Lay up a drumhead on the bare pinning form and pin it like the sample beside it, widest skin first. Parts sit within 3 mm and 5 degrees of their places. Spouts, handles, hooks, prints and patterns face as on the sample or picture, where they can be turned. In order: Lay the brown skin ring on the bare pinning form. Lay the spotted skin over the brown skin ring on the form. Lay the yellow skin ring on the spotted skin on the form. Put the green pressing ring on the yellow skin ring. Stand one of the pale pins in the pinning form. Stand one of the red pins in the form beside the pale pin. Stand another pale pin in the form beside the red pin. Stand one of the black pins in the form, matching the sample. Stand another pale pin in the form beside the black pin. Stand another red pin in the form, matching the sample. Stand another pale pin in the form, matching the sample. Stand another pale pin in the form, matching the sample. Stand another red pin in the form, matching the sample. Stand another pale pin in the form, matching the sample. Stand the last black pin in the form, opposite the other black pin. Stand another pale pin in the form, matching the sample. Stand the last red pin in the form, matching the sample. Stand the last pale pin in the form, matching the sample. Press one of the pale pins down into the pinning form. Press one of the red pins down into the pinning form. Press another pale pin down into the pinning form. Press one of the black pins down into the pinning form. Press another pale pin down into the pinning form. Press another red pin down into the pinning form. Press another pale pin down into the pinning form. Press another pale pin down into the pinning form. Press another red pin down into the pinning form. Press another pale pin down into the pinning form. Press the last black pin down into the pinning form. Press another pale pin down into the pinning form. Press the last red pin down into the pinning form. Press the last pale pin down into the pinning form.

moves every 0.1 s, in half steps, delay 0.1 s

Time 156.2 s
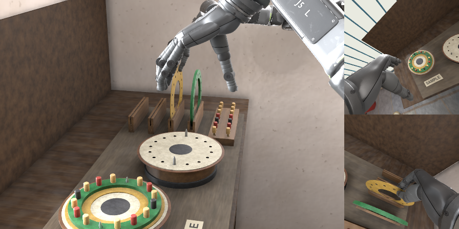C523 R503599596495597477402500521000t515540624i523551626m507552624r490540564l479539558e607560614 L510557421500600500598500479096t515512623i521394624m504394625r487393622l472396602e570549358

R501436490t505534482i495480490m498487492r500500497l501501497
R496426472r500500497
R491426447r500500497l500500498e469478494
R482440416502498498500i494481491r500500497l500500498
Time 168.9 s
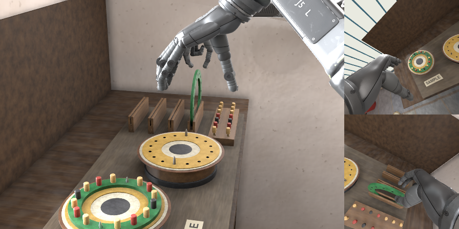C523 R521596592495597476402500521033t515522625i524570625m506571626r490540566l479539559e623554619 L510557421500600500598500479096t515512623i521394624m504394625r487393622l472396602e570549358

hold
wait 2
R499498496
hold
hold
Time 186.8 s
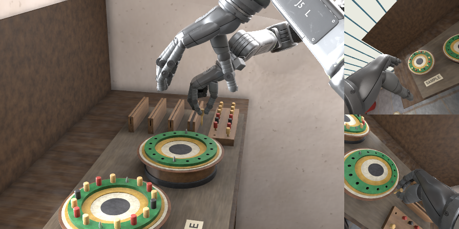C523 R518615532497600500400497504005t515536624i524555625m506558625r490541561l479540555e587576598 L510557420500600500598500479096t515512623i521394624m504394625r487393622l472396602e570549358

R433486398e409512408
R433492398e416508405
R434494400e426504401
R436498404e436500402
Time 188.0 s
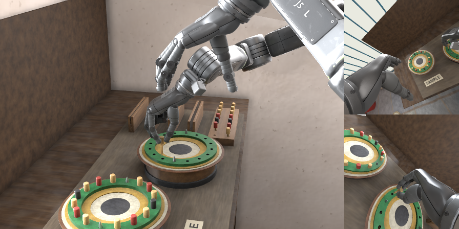C523 R492618493497600500400497504005t515536624i524555625m506558625r490541561l479540555e561579559 L510557420500600500598500479096t515512623i521394624m504394625r487393622l472396602e570549358

Rt499504499
hold
hold
hold
R505496503
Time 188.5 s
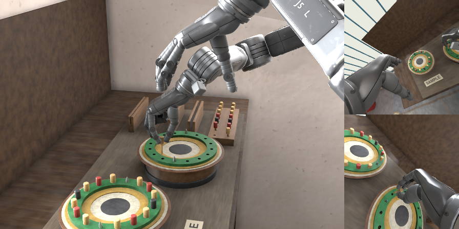C523 R492618493497600500400497504005t514536624i524555625m506558625r490541561l479540555e561579559 L510557420500600500598500479096t515512623i521394624m504394625r487393622l472396602e570549358

hold
hold
hold
R502502500
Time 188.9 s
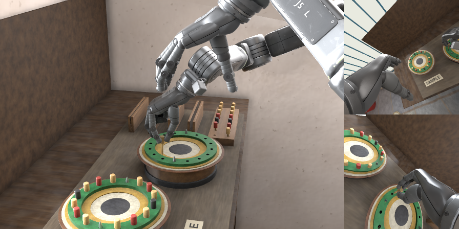C523 R492618493497600500400497504005t514536624i524555625m506558625r490541561l479540555e561579560 L510557420500600500598500479096t515512623i521394624m504394625r487393622l472396602e570549358

R504504499
R504508499
R504512499
R502516502
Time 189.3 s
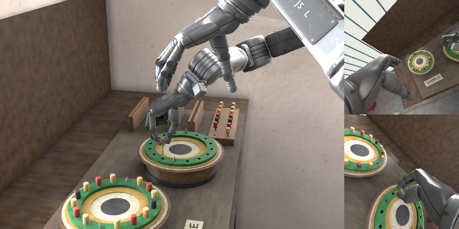C523 R493620492497600500400497504005t514536624i524555625m506558625r490541561l479540555e561580559 L510557420500600500598500479096t515512623i521394624m504394625r487393622l472396602e570549358

R502516502
R502516502
R502516502
R502510502
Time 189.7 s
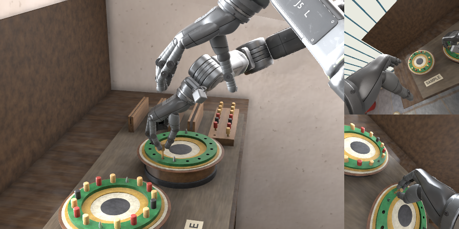C523 R493624492497600500400497504005t514536624i524555625m506558625r490541561l479540555e562582559 L510557420500600500598500479096t515512623i521394624m504394625r487393622l472396602e570549358

hold
hold
R502504502t501503499m500498500
R502508502t500501500i500499500m500499500
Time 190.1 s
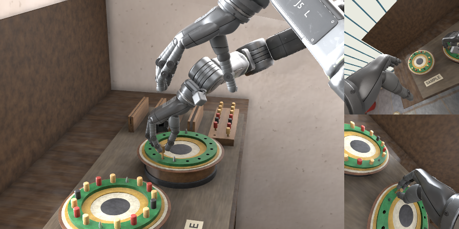C523 R493625492497600500400497504005t514536624i524555625m506558625r490541561l479540555e562582559 L510557420500600500598500479096t515512623i521394624m504394625r487393622l472396602e570549358

R502504502t500499500i500501500m500501500
R502490502t500498500i500502500m500501499
R502472502t500498500i500503500m500502500
R505458505t500497500i500503500m500503500
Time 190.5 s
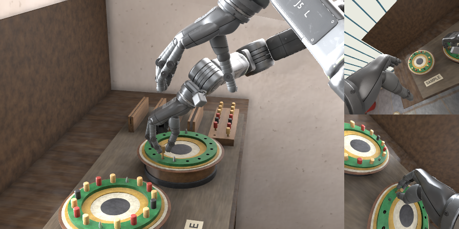C523 R493624493497600500400497504009t514534624i524557625m506559625r490541561l479540555e562582559 L510557420500600500598500479096t515512623i521394624m504394625r487393622l472396602e570549358

R515456522t500495500i500507500m500506500r500500501l500500501
R526464545t501492500i500510500m500508500r500500502l500500502e509486547
R542480573m500506500l500499503e526494573
R557496593r500500502e547502592
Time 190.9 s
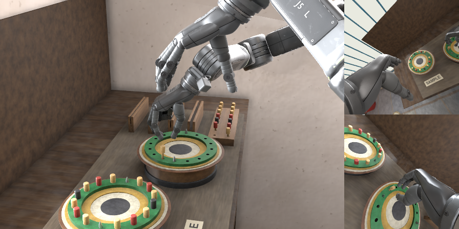C523 R497617501497600500400497504024t515527625i524566625m506567625r490541562l479540557e564579569 L510557420500600500598500479096t515512623i521394624m504394625r487393622l472396602e570549358

R567510608r500500502l500499502e565506602
R572518615r500500502l500500502e579502606
R573520617r500500502e591496603
R571520619e600486597
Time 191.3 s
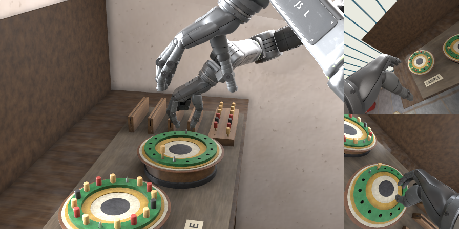C523 R511620524497600500400497504027t515526624i524568625m506568625r490541565l478539559e580580591 L510557421500600500598500479096t515512623i521394624m504394625r487393622l472396602e570549358

R571522619e608476592
R573524619e613466585
R570524613r500499501e613458573
R565526606e607452558
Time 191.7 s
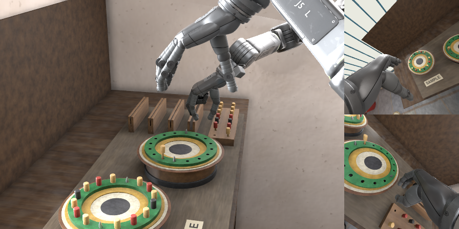C523 R526625549497600500400497504027t515526624i524568625m506568625r490541566l478539559e604573609 L510557420500600500598500479096t515512623i521394624m504394625r487393622l472396602e570549358

R552532586e584460539
R539538561
R524534539
R513522522
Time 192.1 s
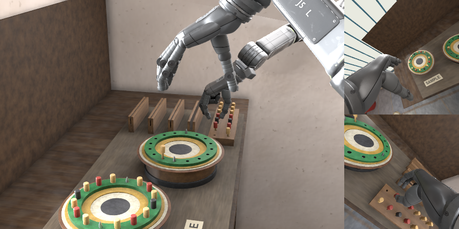C523 R535632563497600499400497503027t515526624i524568625m506568625r490540566l478539559e617567615 L511557421500600500598500479096t515512623i521394624m504394625r487393622l472396602e570549358

R506512511
hold
hold
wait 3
R498500498
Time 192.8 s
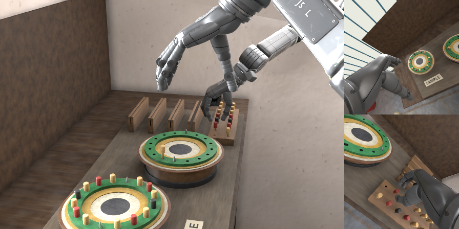C523 R535634564497600500400497504027t515526624i524568625m506568625r490540566l478539559e619567615 L510557421500600500598500479096t515512623i521394624m504394625r487393622l472396602e570549358

R496500499
hold
R500498500
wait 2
R502514500t500506500i500495500m500496500
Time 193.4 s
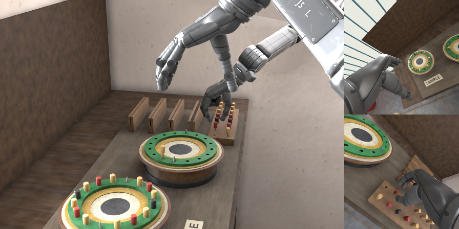C523 R535634564497600500400497504027t515526624i524568625m506568625r490540566l478539559e618567615 L510557421500600500598500479096t515512623i521394624m504394625r487393622l472396602e570549358

R502526500
R502526500m500496500
R500516500t500505500i500495500m500496500
Rt500504500i500495500m500496500
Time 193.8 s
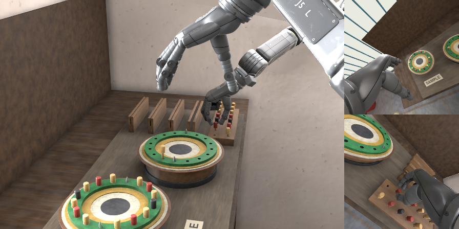C523 R535638564497600500400497504017t515531624i524563625m506564625r490540566l478539559e618569614 L510557421500600500598500479096t515512623i521394624m504394625r487393622l472396602e570549358

Rt500505500i500495500m500496500
Rt500505500i499495500m500496500
Rt500505500i500495500m500496500
Rt500503500i500495500m500495500
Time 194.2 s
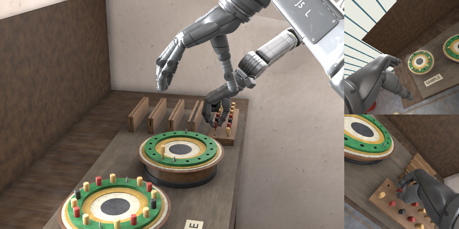C523 R535639564497600500400497504007t515536625i524557626m506559625r490540566l478539559e618569614 L510557421500600500598500479096t515512623i521394624m504394625r487393622l472396602e570549358

R500500500t500503498i500498499m500499499
Rt501506498i499499499r500501498l501500498
R500498500r500500497
R500486500m500499499l501500497
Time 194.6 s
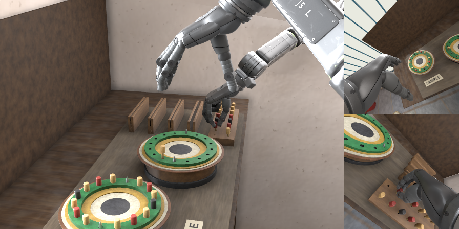C523 R535639564497600500400497504005t515537624i524556625m506559625r490540565l479539559e618570614 L510557421500600500598500479096t515512623i521394624m504394625r487393622l472396602e570549358

R500472500t500504499i499498499m500498499r500500497
R500452500
R497436496502500500500t500503499l500501498
R483432478r500501498
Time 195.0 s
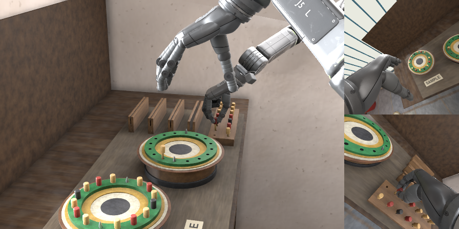C523 R535632564497600500400497504005t515538624i524557625m506559625r490540562l479539556e618566615 L510557421500600500598500479096t515512623i521394624m504394625r487393622l472396602e570549358

R465436454500500500500
R446442429e415522471
R431448411e391528455
R424458401
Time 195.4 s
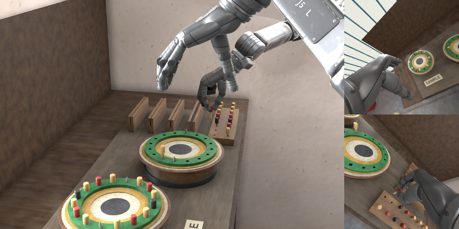C523 R527619553497600500400497504005t515537624i524557625m506559625r491541561l479540555e602570610 L511557421500600500598500479096t515512623i521394624m504394625r487393622l472396602e570549358

R424468400
R423480398
R423490398
R423494396e406510404
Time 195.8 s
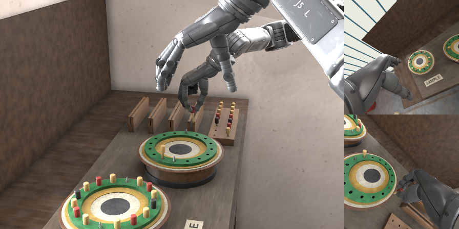C523 R510614531498600500400498504005t515537624i524557625m506559625r491541561l479540555e580576592 L510557420500600500598500479096t515512623i521394624m504394625r487393622l472396602e570549358

R423496398e414500403
R426498401e426498401
R431502407e438498402
R445510427
